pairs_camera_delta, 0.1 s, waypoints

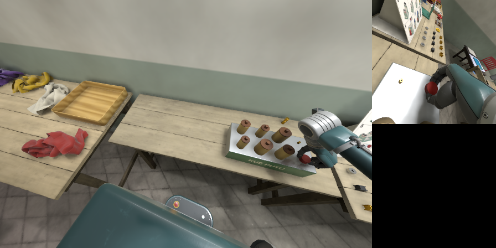R 509 147 524, 1 56 83, 86 43 -30, 29, tips 16 23 124, 24 67 125, 6 66 125, -10 43 56, -22 42 51. Base. Camera 619, 0 -57 -82

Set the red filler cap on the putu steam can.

position x=-1 y=+3 z=+2 rotation rx=-0.5 ry=-1.5 rz=-1.3 grip=+7 thumb thumb_x=-1 thumb_y=-4 thumb_z=+0 index index_x=+0 index_y=+3 index_z=+0 middle middle_x=+0 middle_y=+4 middle_z=+0 ring ring_x=+0 ring_y=-1 ring_z=+0 little little_x=+1 little_y=+0 little_z=+0 | base forward=+0 left=+0 turn_left=+0.0
